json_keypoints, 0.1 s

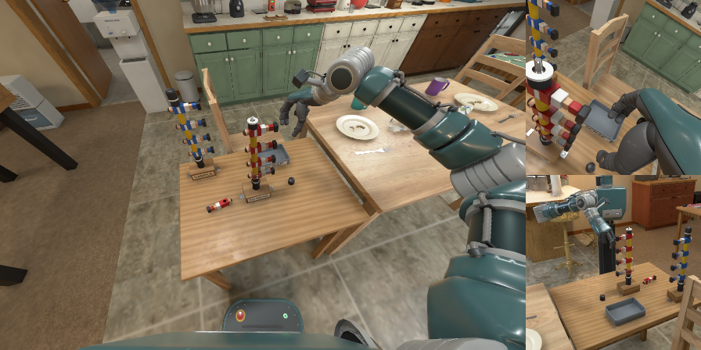R 590 -84 318, -9 19 -98, 92 40 -1, 49, tips 15 15 124, 23 79 125, 7 79 125, -10 40 66, -22 39 60. Base. Head 0 51. Camera 130 -3 653, 62 1 -78, 1 -100 0
{"arm": {"points": [601.7, -107.1, 435.4, 558.9, -97.6, 318.5, 622.1, -69.9, 318.0], "thumb": [14.9, 14.9, 124.4], "index": [23.3, 78.8, 125.1], "middle": [6.6, 79.0, 125.2], "ring": [-9.9, 40.1, 65.8], "little": [-21.7, 39.0, 59.6]}, "base": [0.0, 0.0, 0.000], "head": [0.007, 0.894]}

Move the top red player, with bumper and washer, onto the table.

{"arm": {"points": [593.5, -89.1, 481.4, 548.9, -69.6, 366.5, 613.8, -46.7, 365.8], "thumb": [15.0, 15.0, 124.4], "index": [23.3, 79.0, 125.2], "middle": [6.6, 79.1, 125.2], "ring": [-10.0, 40.7, 65.0], "little": [-21.5, 39.0, 59.6]}, "base": [0.0, -0.1, 0.000], "head": [0.006, 0.894]}
